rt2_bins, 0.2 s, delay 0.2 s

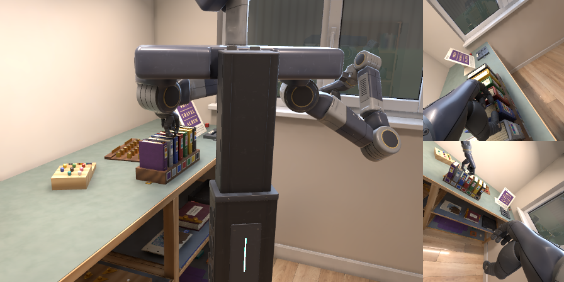R 324 -415 290, 14 0 -99, 78 62 11, 50, tips 15 14 124, 21 79 125, 4 79 125, -13 80 122, -27 82 109. L 496 150 160, -5 -7 -100, -88 47 1, 9, tips 16 -30 107, 18 -63 107, 6 -44 63, -10 -43 56, -22 -42 51. Base. Camera -1059 224 590, 95 -14 -28, -14 -99 2

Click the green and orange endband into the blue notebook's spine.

0 128 128 128 128 128 128 122 128 128 128 128 128 128 128 128 128 128 128 128 128 128 128 128 128 128 133 127 128 235 127 132 130 127 124 130 128 128 128 128 128 128 128 128 128 128 128 128
